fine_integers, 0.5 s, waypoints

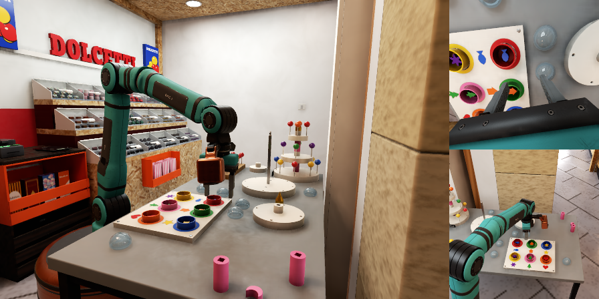R 709 30 849, -1 1 -100, 88 47 0, 64. Camera 1221 -545 1101, -64 75 -15, 76 65 1
70903,2969,84871,-16106,-26856,-90,6426

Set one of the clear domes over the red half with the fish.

78488,23337,85515,-15458,-25815,-1210,6426
